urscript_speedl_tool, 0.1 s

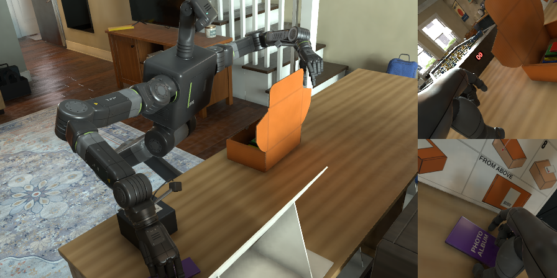R -134 716 648, 5 100 2, 53 -1 -85, 42, tips 15 7 119, 15 86 120, 6 43 74, -10 40 66, -21 39 60. L 369 556 1448, 6 94 -33, -16 34 93, 49, tips 15 -3 125, 15 -90 125, 6 -44 74, -10 -40 66, -22 -39 59. Base. Camera 728, -3 48 88, 100 6 0

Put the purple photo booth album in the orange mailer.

speedl(in_tool([0.002, -0.006, 0.003, 0.00, 0.00, 0.00]), a=5) # right
rq_move(142) # right
set_thumb([0.000, 0.000, 0.000]) # right
set_index([0.000, 0.000, 0.000]) # right
set_middle([0.000, 0.000, 0.000]) # right
set_ring([0.000, 0.000, 0.000]) # right
set_little([0.000, 0.000, 0.000]) # right
speedl(in_tool([-0.001, 0.004, -0.001, 0.00, 0.00, 0.00]), a=5) # left
rq_move(126) # left
set_thumb([0.000, 0.000, 0.000]) # left
set_index([0.000, 0.000, 0.000]) # left
set_middle([0.000, 0.000, 0.000]) # left
set_ring([0.000, 0.000, 0.000]) # left
set_little([0.000, 0.000, 0.000]) # left
set_base([0.000, 0.000, 0.00])
